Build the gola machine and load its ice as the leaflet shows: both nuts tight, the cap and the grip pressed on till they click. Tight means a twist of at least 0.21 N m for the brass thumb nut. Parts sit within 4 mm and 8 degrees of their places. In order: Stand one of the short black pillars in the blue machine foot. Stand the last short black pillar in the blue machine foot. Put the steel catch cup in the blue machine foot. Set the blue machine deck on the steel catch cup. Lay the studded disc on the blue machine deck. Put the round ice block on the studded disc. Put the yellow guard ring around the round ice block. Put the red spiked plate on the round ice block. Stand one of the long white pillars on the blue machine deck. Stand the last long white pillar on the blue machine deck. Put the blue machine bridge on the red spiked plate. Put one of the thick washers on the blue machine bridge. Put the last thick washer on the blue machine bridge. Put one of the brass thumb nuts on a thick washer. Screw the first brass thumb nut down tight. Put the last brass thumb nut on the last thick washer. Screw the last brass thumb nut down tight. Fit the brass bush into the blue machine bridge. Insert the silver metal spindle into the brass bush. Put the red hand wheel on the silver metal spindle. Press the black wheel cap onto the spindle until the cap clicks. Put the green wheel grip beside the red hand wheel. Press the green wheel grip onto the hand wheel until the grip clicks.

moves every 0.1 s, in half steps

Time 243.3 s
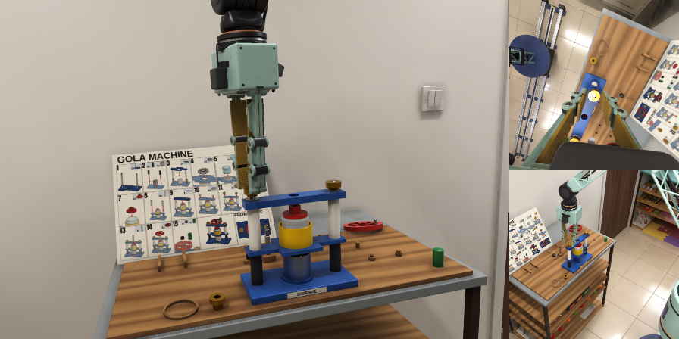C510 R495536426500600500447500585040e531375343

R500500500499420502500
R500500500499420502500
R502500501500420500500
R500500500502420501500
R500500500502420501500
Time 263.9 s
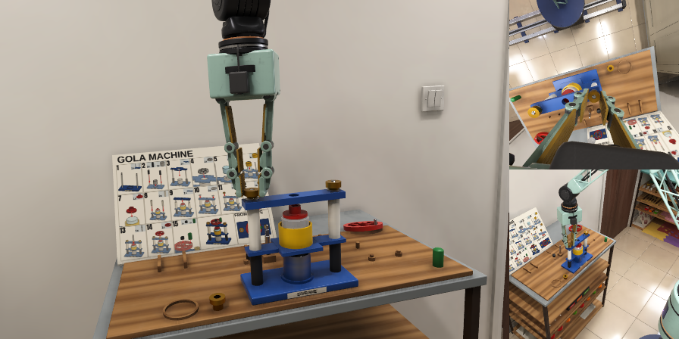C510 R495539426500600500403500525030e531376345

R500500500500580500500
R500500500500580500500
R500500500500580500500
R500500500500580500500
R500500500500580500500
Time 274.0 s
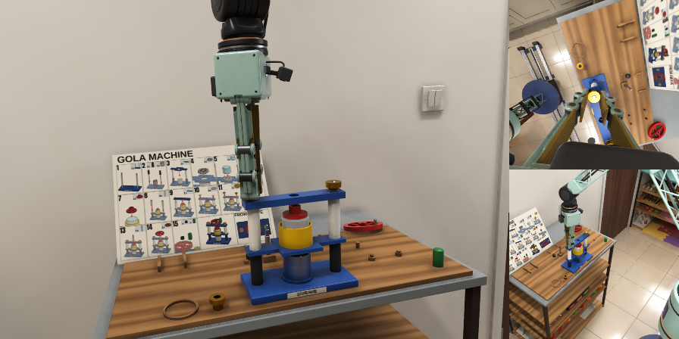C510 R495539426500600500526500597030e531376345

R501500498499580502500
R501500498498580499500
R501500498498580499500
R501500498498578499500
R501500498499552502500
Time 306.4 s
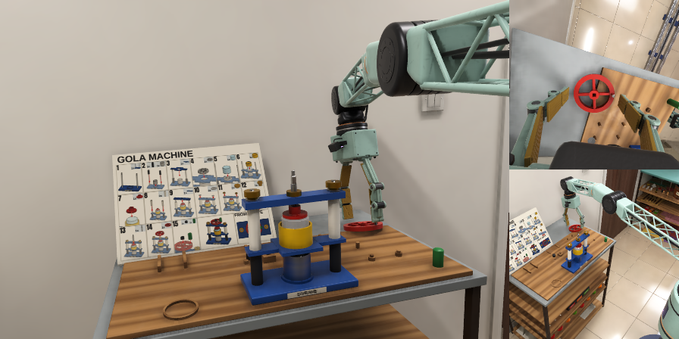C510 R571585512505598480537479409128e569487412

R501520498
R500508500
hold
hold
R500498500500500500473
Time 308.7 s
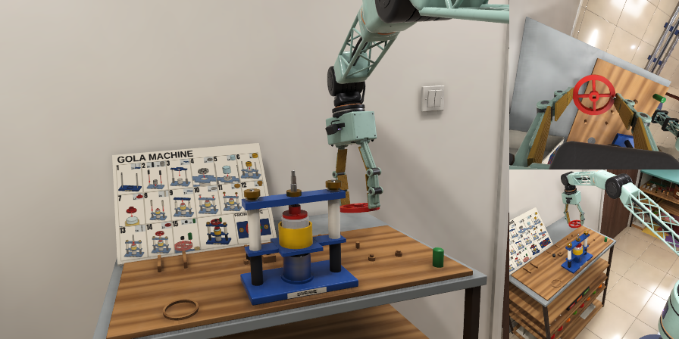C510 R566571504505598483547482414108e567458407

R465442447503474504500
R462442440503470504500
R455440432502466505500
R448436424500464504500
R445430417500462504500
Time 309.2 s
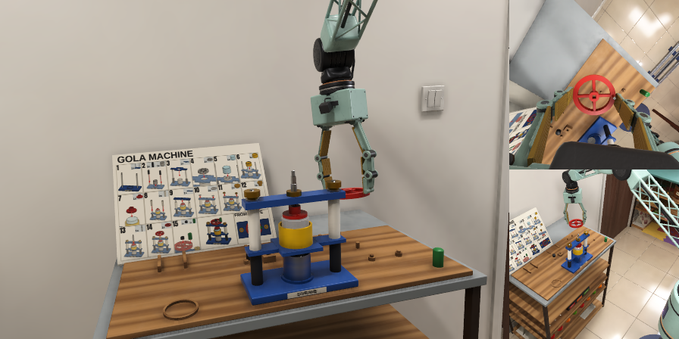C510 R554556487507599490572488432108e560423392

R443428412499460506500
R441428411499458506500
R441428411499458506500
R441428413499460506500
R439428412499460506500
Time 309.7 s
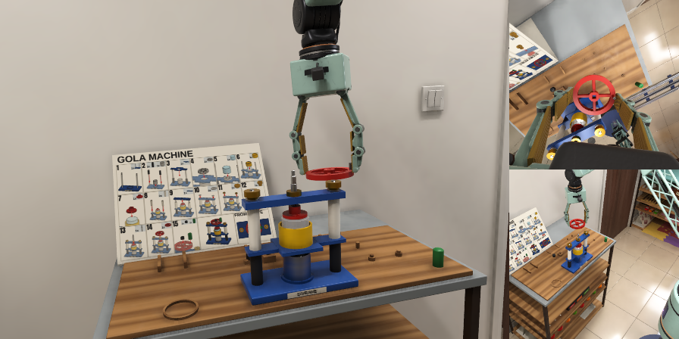C510 R538537463505600496593494465108e552393369

R439428412499458506500
R441430413499458506500
R447434418499462506500
R450442425499466506500
R456458435497474505500
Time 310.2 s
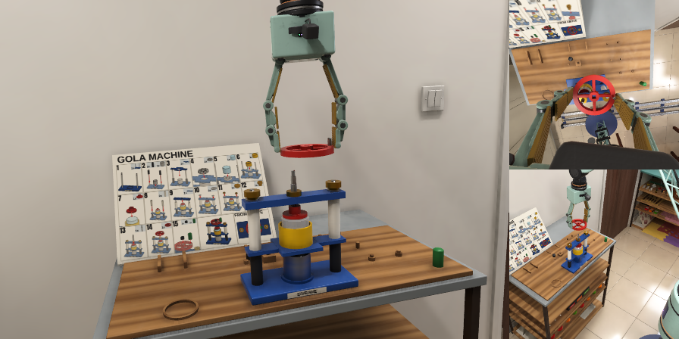C510 R523520440501600501600499500108e548373346

R462472445496482503500
R468490458496488503500
R475506466
R484524480497498501500
R491536488499498502500
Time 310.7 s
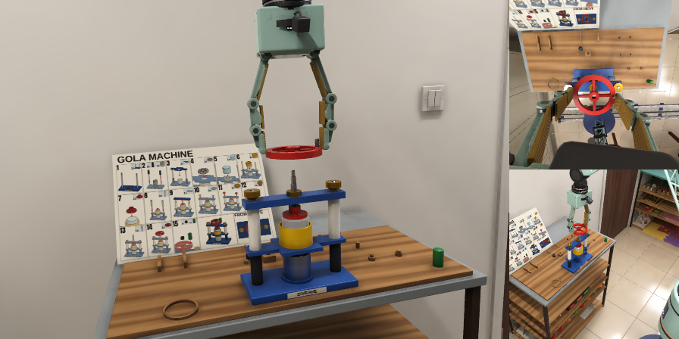C510 R516521431501600500600499508108e545368338

R495534497499498502500
R498522499
R500510500
hold
hold
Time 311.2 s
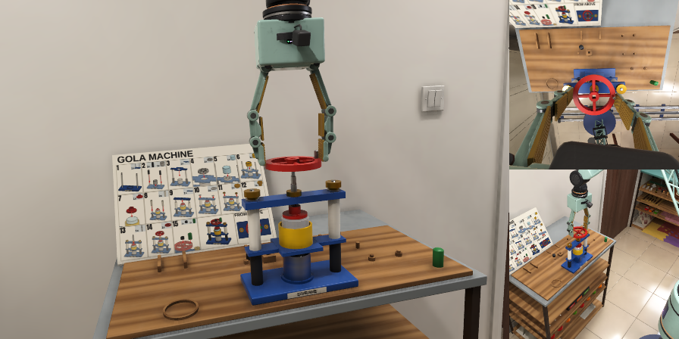C510 R516526430500600500600500508108e544370341

hold
R500500500
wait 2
R500502500
R500506500
R500510500
R500508500
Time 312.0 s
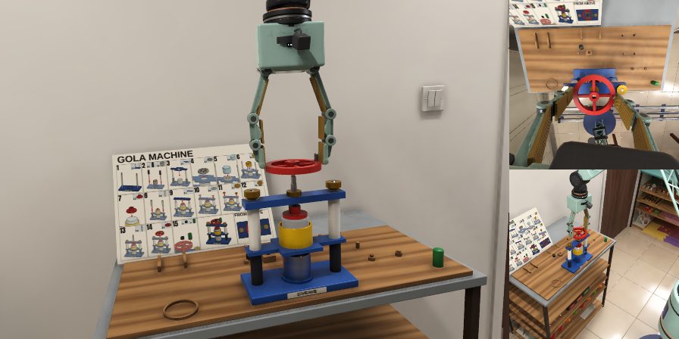C510 R516528431500600500600500508108e544370341

R500508500
R500508500
R500510500
R500510500
R500510500
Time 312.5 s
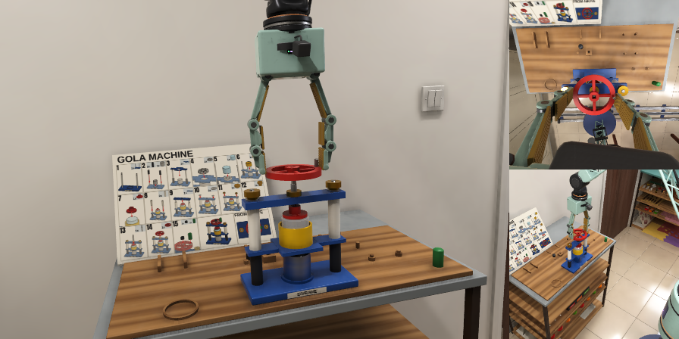C510 R516530430500600500600500508108e544372343

R500510500
R500510500
R500508500
R500508500
R500508500
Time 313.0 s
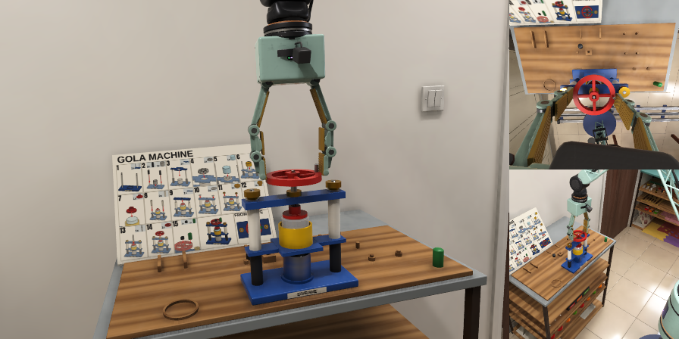C510 R516533431500600500600500508108e543372344

R500510500
R500508500
R500504500
hold
hold
R500500500500500500514
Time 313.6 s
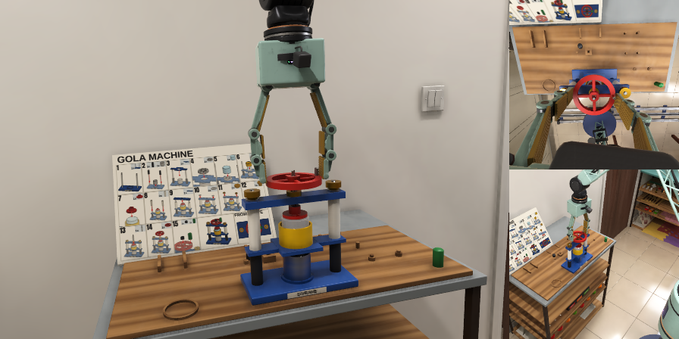C510 R516534431500600500600500508108e543373345

hold
hold
hold
hold
hold
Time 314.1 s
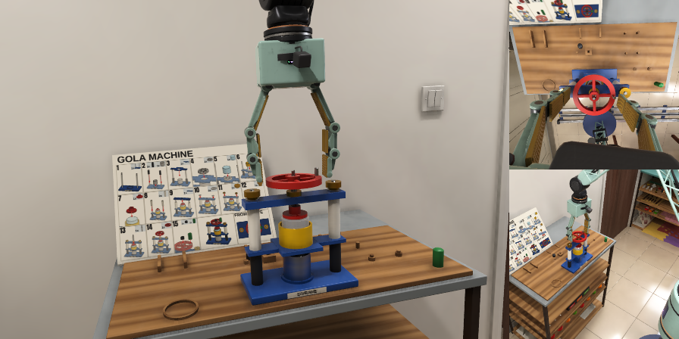C510 R516534431500600500600500508122e543373345

hold
hold
R500484500
R500466500500500500460
R499452502500500500460
R496450507500500500460
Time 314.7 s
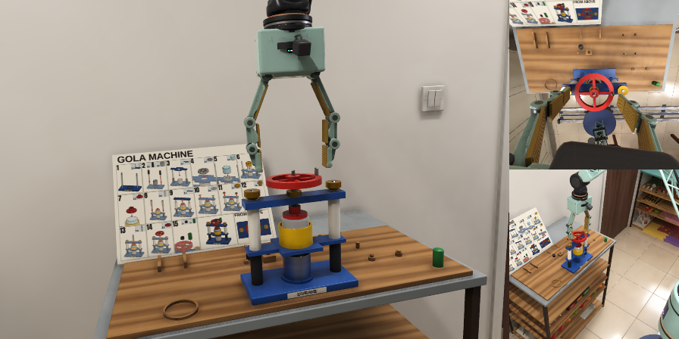C510 R516528431500600500600500508122e544371342

R486464517500498500500
R476482532500494500460
R460510553498488499460
R449530568498484499460
R443544576500480500460
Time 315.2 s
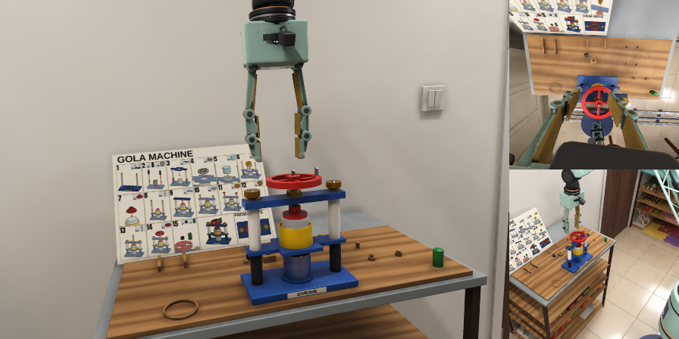C510 R508525441500600499599500516068e540376348

R444548577502480501469
R451548569504480502500
R457550558504482502500
R461556551504482502500
R463564546504482502500
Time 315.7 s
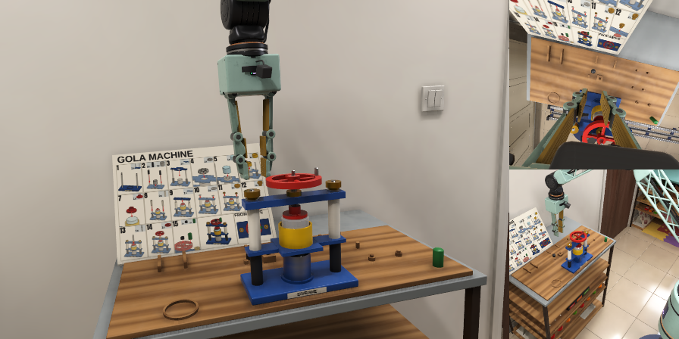C510 R497537457501600498595500532037e530394365

R470570538505482503500
R479572530505484503500
R486576522505484503500
R490582515504484502500
R494588506504482502500
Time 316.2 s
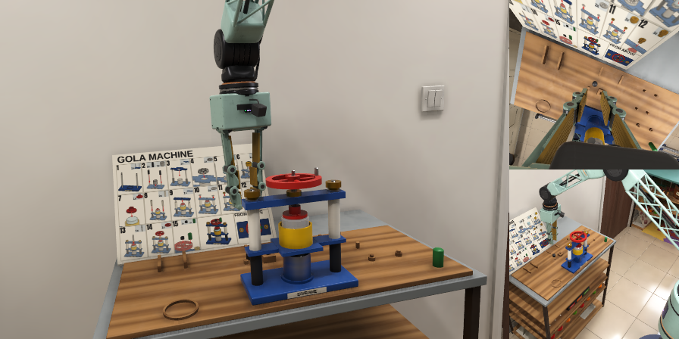C510 R490558466501600498588500548037e525409375

R498590504504482502500
R500580500504488502500
R500564500502494501500
R500542500
R500526500
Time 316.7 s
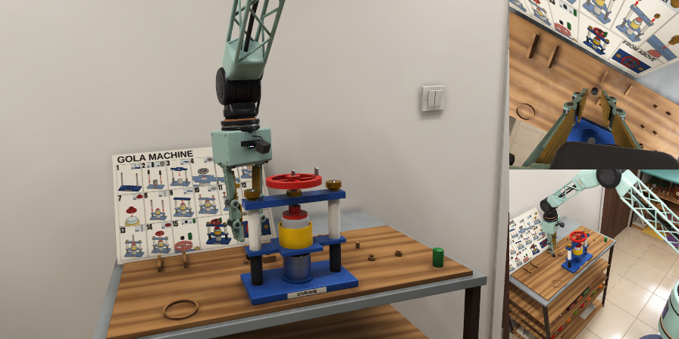C510 R490576467500600499583500556037e523419381

R501512498
hold
hold
hold
hold
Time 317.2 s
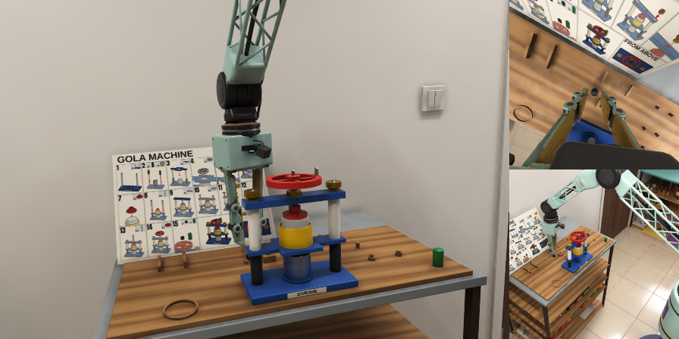C510 R490578467500600500583500556037e523419381

R501514503500512500500
R503528504500522500500
R503540504500518500500
R501540503
R500532500502502501500
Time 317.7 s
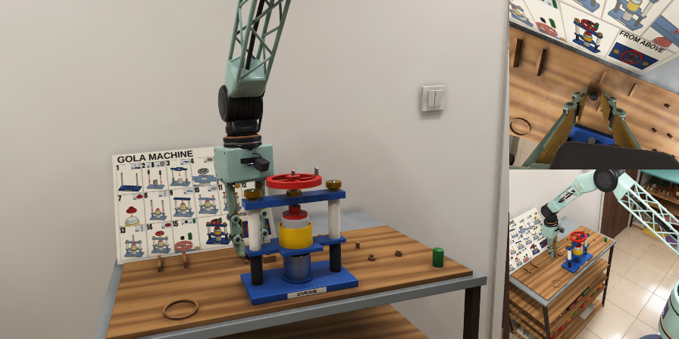C510 R490586467500600499589500546037e522424384

R500522500
hold
hold
hold
R500500500500500500463
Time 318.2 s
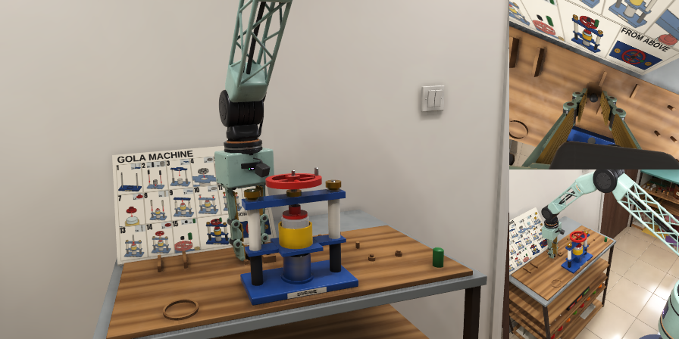C510 R490588467500600500589500546037e522425384

hold
hold
hold
hold
hold
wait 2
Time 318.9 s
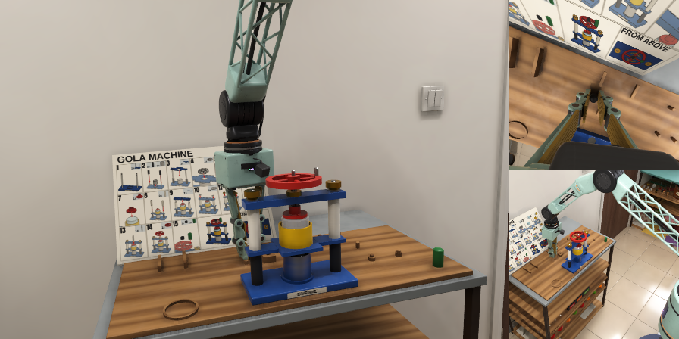C510 R490588467500600500589500546020e522425385

R500484500
R500462500
R501426498
R500400500
R500384500498502499500
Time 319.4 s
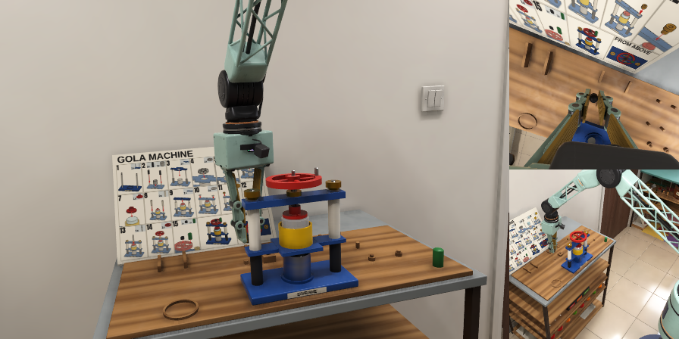C510 R490574467499600501589500546020e524416380

R501386498
R502398496496502498500
R503410495
R508420490498502499500
R512428482
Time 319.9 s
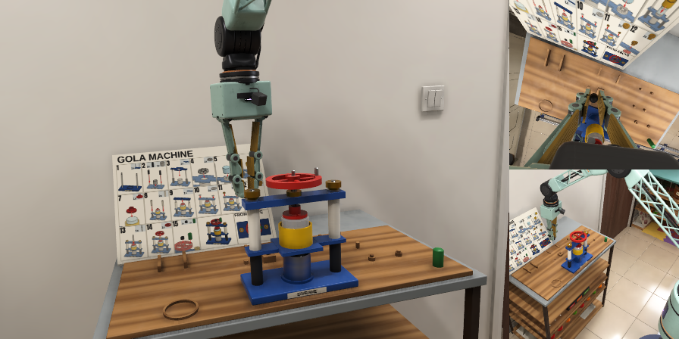C510 R491547466500600501589500545020e527402370

R519434474498502499500
R524440468
R529446459
R535452453
R541458442498502499500
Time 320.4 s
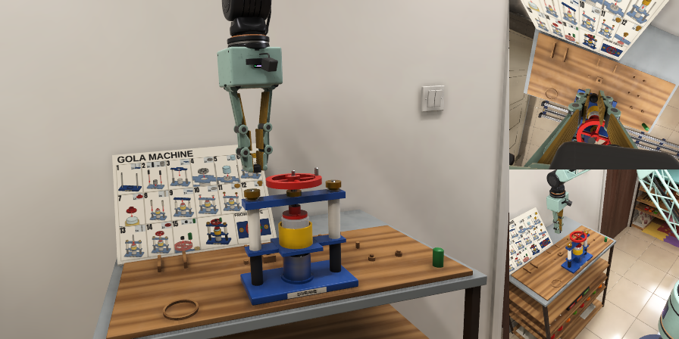C510 R497533458500600502590500544020e533388359

R548464433
R555464425496502500500
R556468423
R551474432495502497500
R540482444
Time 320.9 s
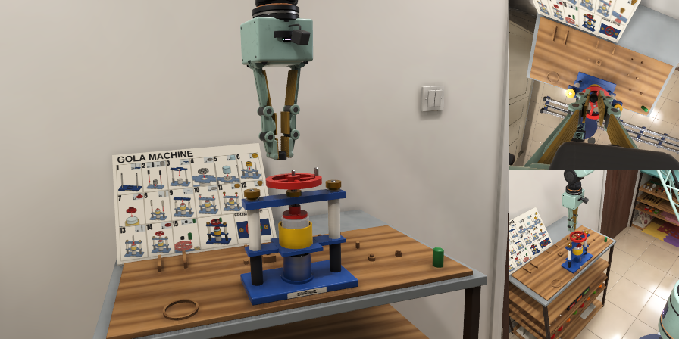C510 R511523437499600502591500542020e543372343

R526500464
R516516479
R507526492
R501522498
R500512500
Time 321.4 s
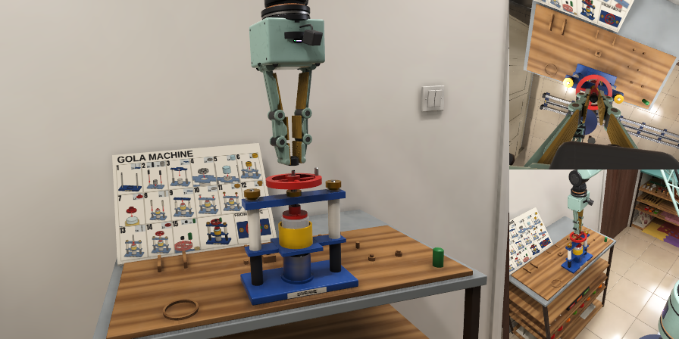C510 R515526432500600500591500542020e544371342

hold
hold
hold
hold
hold
R499504502
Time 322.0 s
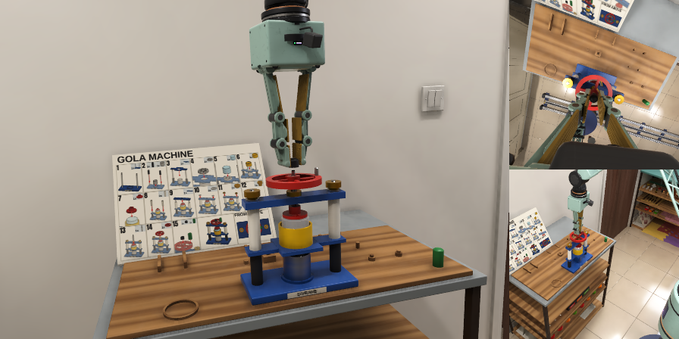C510 R515526432500600500591500542020e544371342

R499508502
R499512502
R500512500
R500510500
R501508498
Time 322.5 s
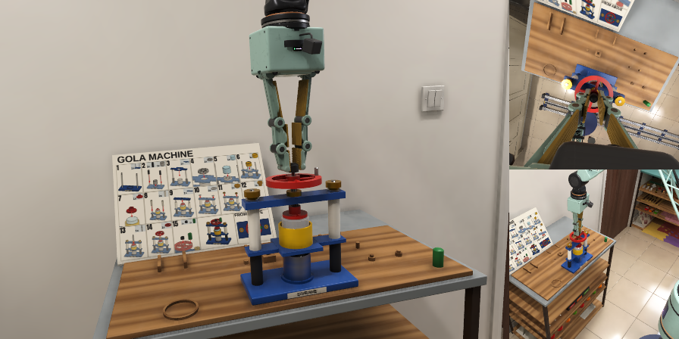C510 R515529432500600500591500542020e543372343

R501510498
R500510500
R500512500
R500512500
hold
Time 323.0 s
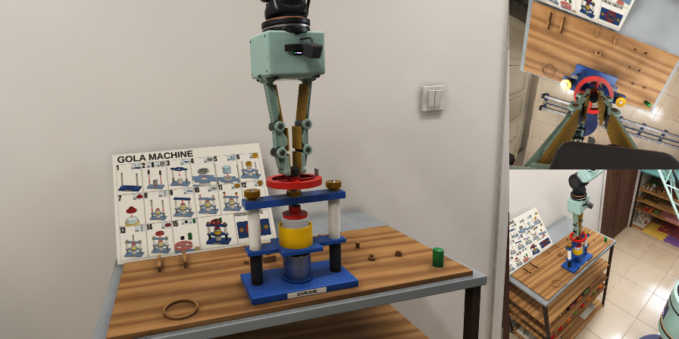C510 R515531432500600500591500542020e543372344

hold
R500504500
R500500500
R498500499
R497500501500500500513
R497500501
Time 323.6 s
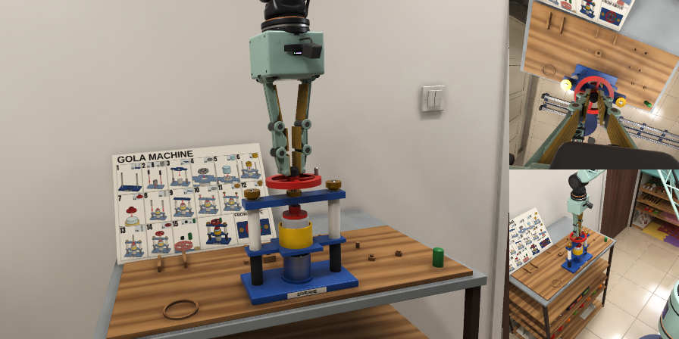C510 R515531432500600500591500542020e543372344

hold
hold
hold
hold
hold
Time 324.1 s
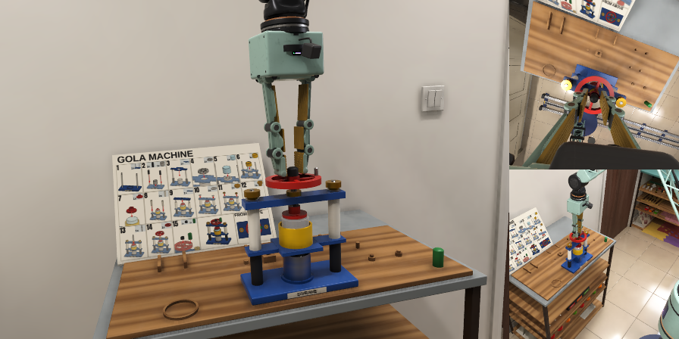C510 R515531432500600500591500542033e543372344

hold
R500484500
R500466500500500500509
R504450500
R510448503
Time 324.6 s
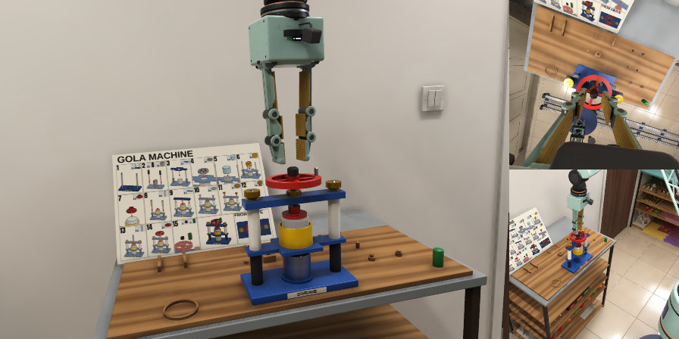C510 R515523432500600501591500542043e544370341

R520456504500502500500
R532468504
R545484506
R557498508497502501500
R571518512498504499500
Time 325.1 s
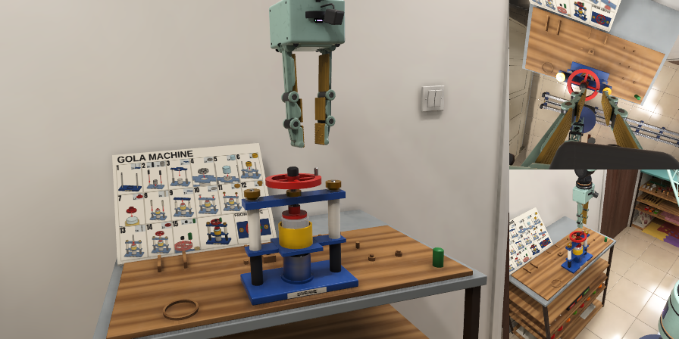C510 R527518434499600500591500540043e550367338

R585532515500504500500
R598546517500504500500
R610554519501504498500
R615558519501506498500
R613558518501506498500
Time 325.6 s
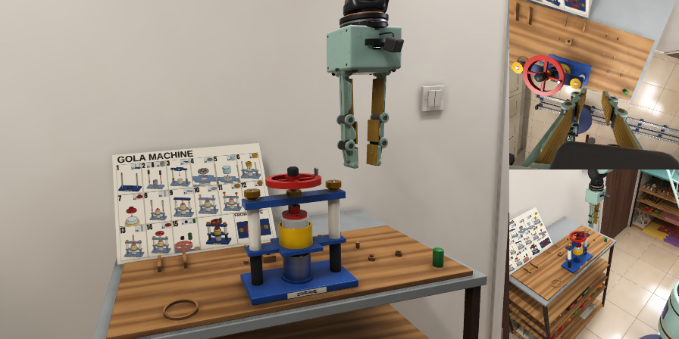C510 R555531438498600499593502536043e563371346

R610556519502506496500
R607554517
R594548515502504496500
R581546515502504496500
R567548511502504496500
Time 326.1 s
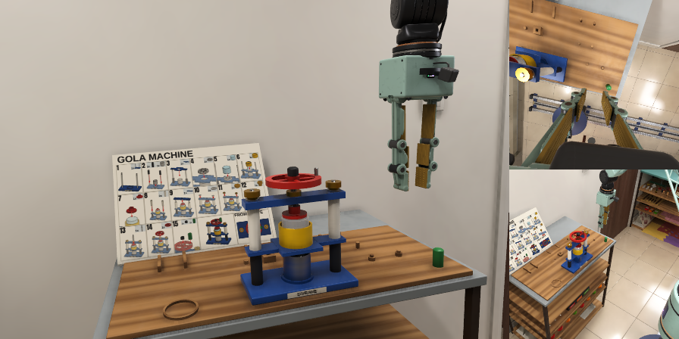C510 R580545442498600499594502533043e577378356

R559550509502504496500
R550556509
R541560509502502496500
R534568505502504496500
R527572505
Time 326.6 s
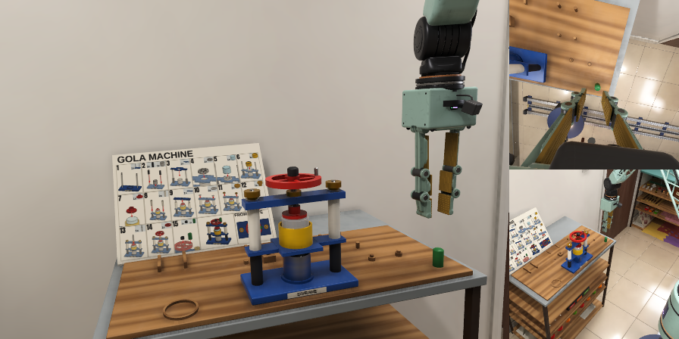C510 R592561443499600499595501530043e584387365

R516570504
R509558500
R504540500
R503526499
R500512500
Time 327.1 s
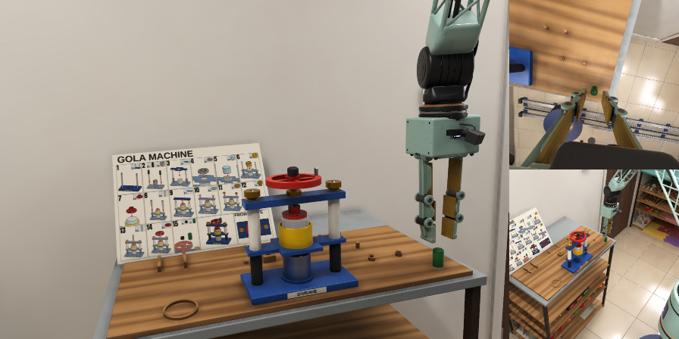C510 R594574444500600500595500530043e586395372

hold
hold
hold
hold
R500514500
R501530498500502500500
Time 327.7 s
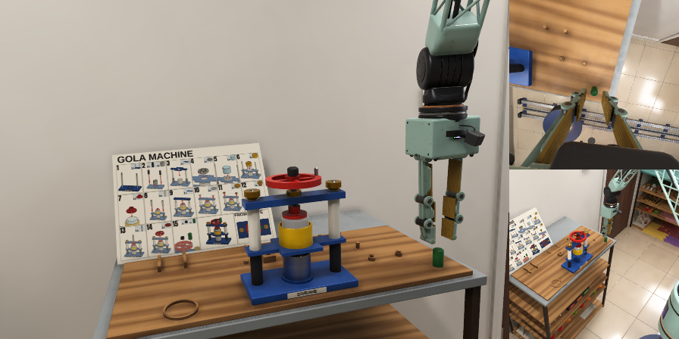C510 R594574444500600500595500530043e586396373

R500544500
R500544500
R500534500
R500520500
R500508500
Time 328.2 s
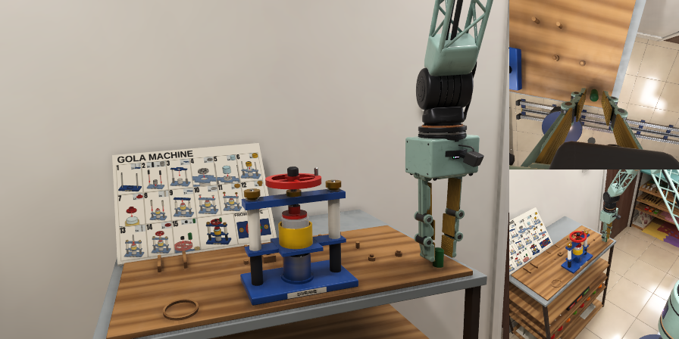C510 R594584444500600500596500529043e587402378

hold
hold
R501500498500500500460
R500500500500500500460
R500500500500500500460
hold
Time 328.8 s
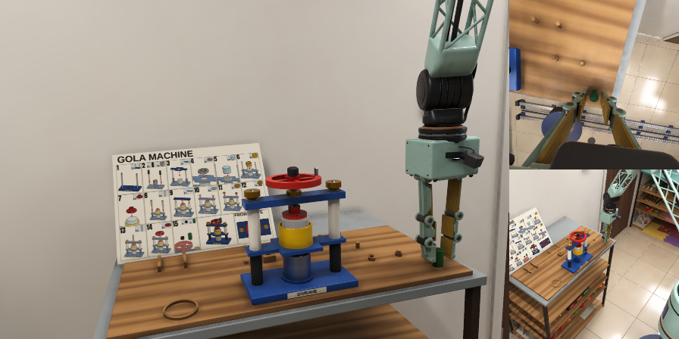C510 R594584444500600500596500529031e587402378

R500500500500500500469
hold
hold
hold
R500484500
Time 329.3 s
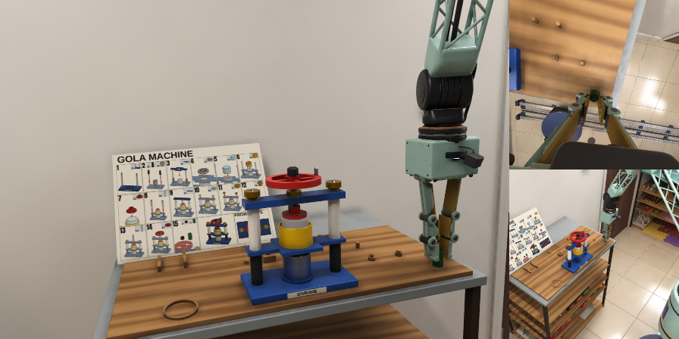C510 R594584444500600500596500529020e587402378

R498464499
R494438499
R488424500
R480418498
R474422497
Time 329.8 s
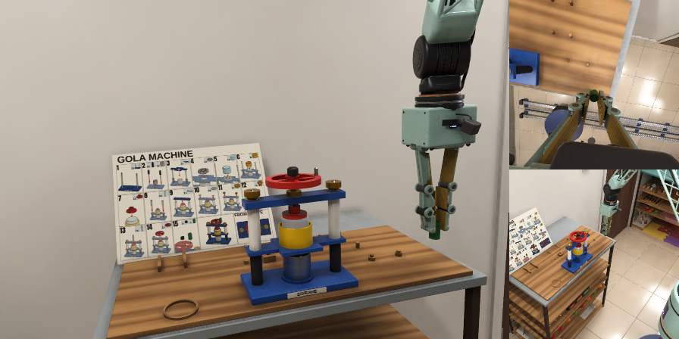C510 R592568443500600501596500529020e584391369

R463428496
R455432496
R446438495
R438442493
R422440492
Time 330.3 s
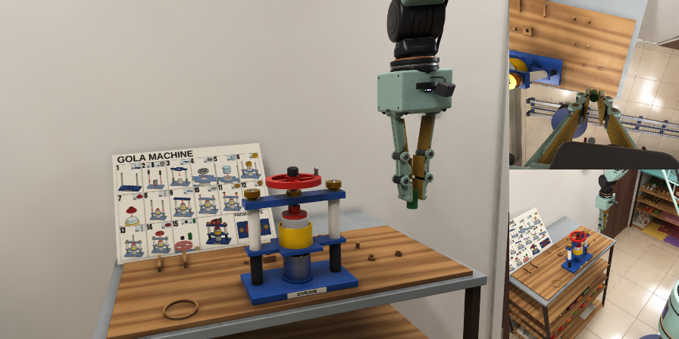C510 R577548442501600501596499529020e576381359

R407436490
R398432487
R393430487
R393430487
R395432488
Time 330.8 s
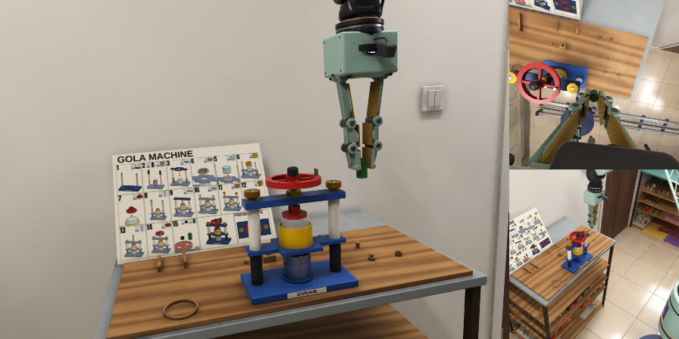C510 R549530439501600501596498529020e561372348

R401438489
R412444491
R429456493
R444470494
R462492498
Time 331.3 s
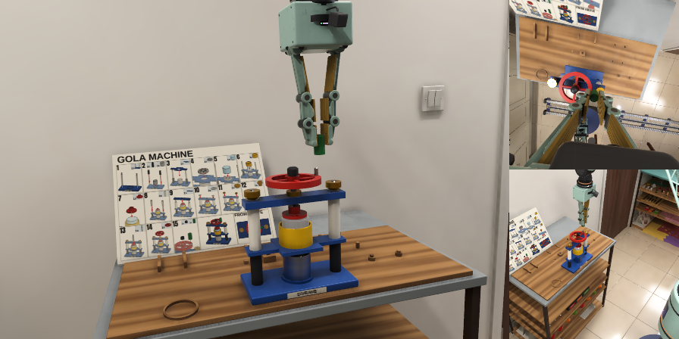C510 R530518437501600501596499529020e552368341

R478510499
R491522500
R498520499
R500512500
hold
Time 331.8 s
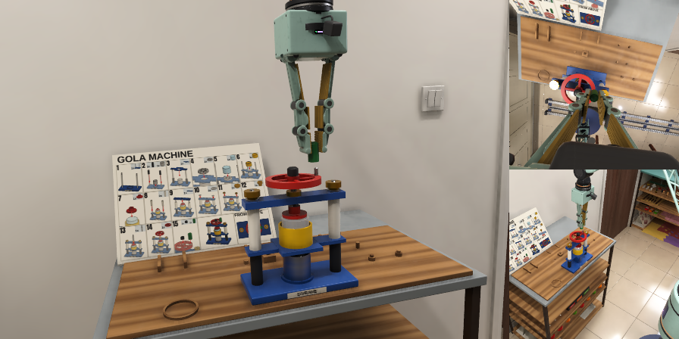C510 R527521437500600500596500529020e550370342

hold
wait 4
R503504495497500501500
R504506489496500503500
R505508487496500503500
R506506489496500503500
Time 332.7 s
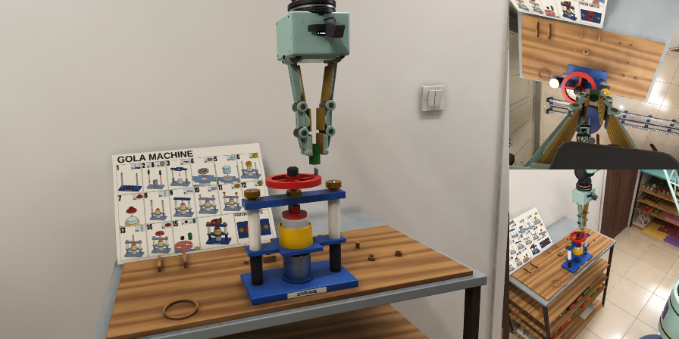C510 R527522435499600498596502529020e551370343

hold
R501502498497500501500
hold
hold
hold
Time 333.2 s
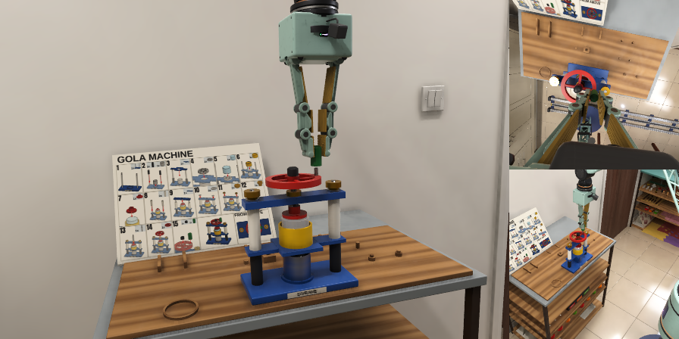C510 R528523434498600497596503529020e551370343

R500504500
R500508500
R500510500
R500510500
R500510500
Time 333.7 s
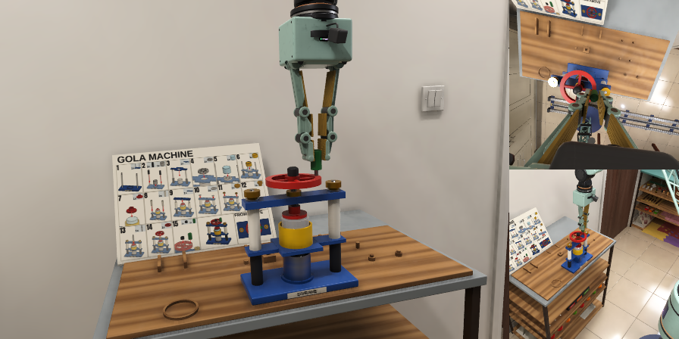C510 R528525435498600497596503529020e551371344

R501510498
R501510498
R500508500
R499506502
R500502500
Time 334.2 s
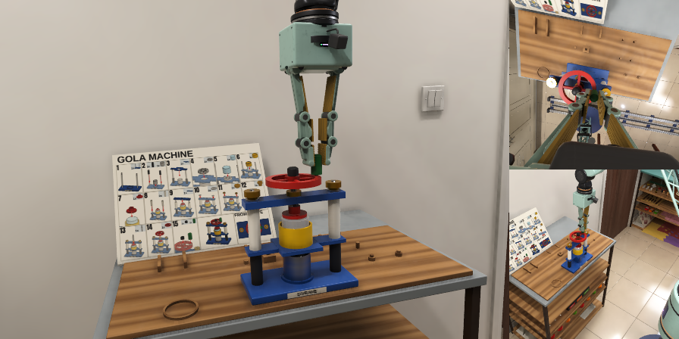C510 R528527434498600497596503529020e551372345

hold
hold
R500500500500500500514
hold
hold
